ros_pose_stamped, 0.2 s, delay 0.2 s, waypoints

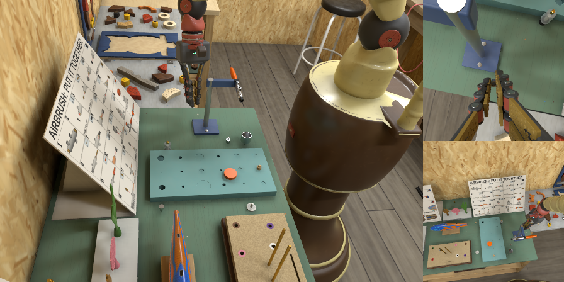R 550 -15 70, -5 29 -95, 96 28 3, 8. Base. Camera 634 855 713, -13 -72 -68, -99 9 10
pose: {position: {x: 0.5502, y: -0.0153, z: 0.0700}, orientation: {x: -0.591, y: -0.793, z: -0.102, w: 0.111}}
gripper: {position: 0.0082}
base: {forward: 0.0000, left: 0.0000, turn_left: 0.000}

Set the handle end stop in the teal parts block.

pose: {position: {x: 0.4984, y: -0.0490, z: 0.1117}, orientation: {x: -0.581, y: -0.730, z: -0.256, w: 0.254}}
gripper: {position: 0.0060}
base: {forward: -0.0001, left: -0.0007, turn_left: 0.000}
